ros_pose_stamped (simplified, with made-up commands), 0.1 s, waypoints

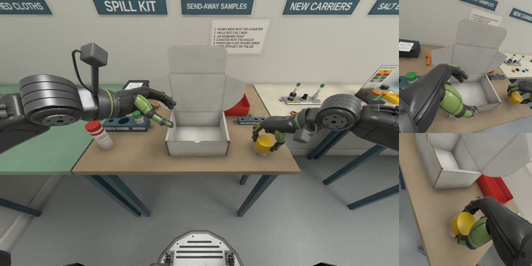R 421 -238 873, 0 -1 -100, 78 62 -1, 49, tips 15 15 124, 24 79 125, 6 79 125, -10 43 56, -22 42 51. L 407 84 1022, 6 -76 -64, -100 -8 0, 70, tips 15 -4 124, 24 -89 125, 7 -89 125, -10 -40 66, -22 -39 59. Base. Head 0 46. Camera 100 0 1259, 70 0 -72, 0 -100 0
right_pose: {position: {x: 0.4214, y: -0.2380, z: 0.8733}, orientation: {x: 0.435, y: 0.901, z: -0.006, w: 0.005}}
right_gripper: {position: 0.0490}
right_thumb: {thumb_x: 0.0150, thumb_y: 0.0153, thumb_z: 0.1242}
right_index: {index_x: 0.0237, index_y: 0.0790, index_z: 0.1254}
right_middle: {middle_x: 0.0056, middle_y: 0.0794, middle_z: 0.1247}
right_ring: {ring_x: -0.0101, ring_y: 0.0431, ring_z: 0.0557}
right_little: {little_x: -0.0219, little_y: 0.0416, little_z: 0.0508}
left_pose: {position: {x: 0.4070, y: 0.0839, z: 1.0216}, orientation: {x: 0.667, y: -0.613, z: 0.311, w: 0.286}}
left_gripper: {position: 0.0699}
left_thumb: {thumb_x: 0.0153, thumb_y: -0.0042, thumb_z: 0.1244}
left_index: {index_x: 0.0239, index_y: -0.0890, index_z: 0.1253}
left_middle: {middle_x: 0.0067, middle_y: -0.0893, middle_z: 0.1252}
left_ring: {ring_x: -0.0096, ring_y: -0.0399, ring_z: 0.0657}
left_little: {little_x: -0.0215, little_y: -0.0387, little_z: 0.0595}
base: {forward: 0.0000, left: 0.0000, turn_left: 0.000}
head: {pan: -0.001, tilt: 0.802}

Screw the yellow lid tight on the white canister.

right_pose: {position: {x: 0.4204, y: -0.2395, z: 0.8660}, orientation: {x: 0.534, y: 0.845, z: -0.007, w: 0.003}}
right_gripper: {position: 0.0347}
right_thumb: {thumb_x: 0.0182, thumb_y: 0.0514, thumb_z: 0.1140}
right_index: {index_x: 0.0218, index_y: 0.0599, index_z: 0.1221}
right_middle: {middle_x: 0.0054, middle_y: 0.0614, middle_z: 0.1199}
right_ring: {ring_x: -0.0102, ring_y: 0.0437, ring_z: 0.0555}
right_little: {little_x: -0.0215, little_y: 0.0417, little_z: 0.0506}
left_pose: {position: {x: 0.4080, y: 0.0830, z: 1.0215}, orientation: {x: 0.668, y: -0.614, z: 0.308, w: 0.285}}
left_gripper: {position: 0.0698}
left_thumb: {thumb_x: 0.0154, thumb_y: -0.0049, thumb_z: 0.1245}
left_index: {index_x: 0.0239, index_y: -0.0883, index_z: 0.1253}
left_middle: {middle_x: 0.0067, middle_y: -0.0895, middle_z: 0.1252}
left_ring: {ring_x: -0.0098, ring_y: -0.0407, ring_z: 0.0652}
left_little: {little_x: -0.0209, little_y: -0.0395, little_z: 0.0587}
base: {forward: 0.0003, left: 0.0005, turn_left: -0.001}
head: {pan: -0.003, tilt: 0.803}
